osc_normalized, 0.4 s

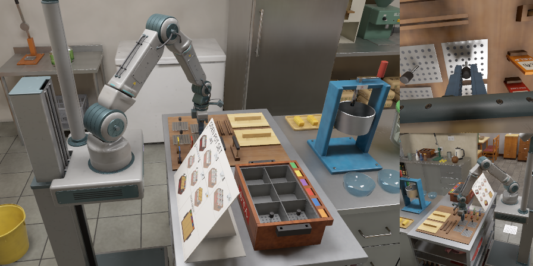R 437 307 56, 0 0 -100, -2 -100 0, 13. Base. Camera 228 -1004 859, 13 84 -52, 99 -15 1

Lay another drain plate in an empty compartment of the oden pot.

[0.008, -0.018, 0.191, 0.000, 0.000, 0.000, 1.00, 0.000, 0.000, 0.000]
